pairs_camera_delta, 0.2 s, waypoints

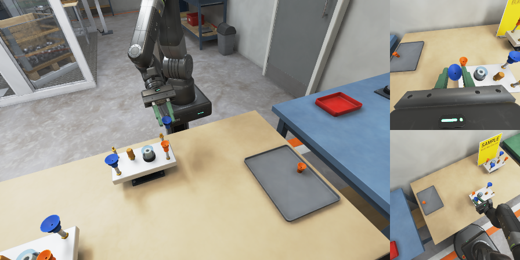R -96 -31 692, 32 92 -21, -94 28 -22, 31. Base. Camera 1479, -6 -75 -66

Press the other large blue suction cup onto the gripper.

position x=-30 y=+6 z=+7 rotation rx=+0.0 ry=+0.9 rz=+1.4 grip=-2 | base forward=+0 left=+0 turn_left=+0.0
